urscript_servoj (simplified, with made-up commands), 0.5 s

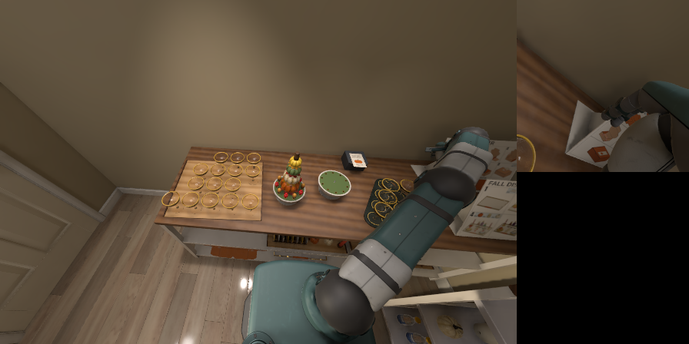R joints 45 61 41 38 -28, 621 -563 286, -12 -29 -95, 92 -38 0, 96, tips 16 -10 123, 21 102 126, 4 104 125. Torso joints 671. Base. Camera 16 180 858, 63 6 -77, 10 -100 0
servoj([0.7835, 1.0691, 0.7078, 0.6563, -0.4954])
rq_move(0)
set_thumb([0.016, -0.010, 0.123])
set_index([0.021, 0.102, 0.126])
set_middle([0.004, 0.104, 0.125])
set_torso([0.671])
set_base([0.000, 0.000, 0.0000])

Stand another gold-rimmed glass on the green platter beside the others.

servoj([0.7638, 0.9005, 0.6958, 0.8385, -0.4685])
set_thumb([0.016, -0.010, 0.124])
set_index([0.021, 0.103, 0.125])
set_base([0.000, 0.000, -0.0002])
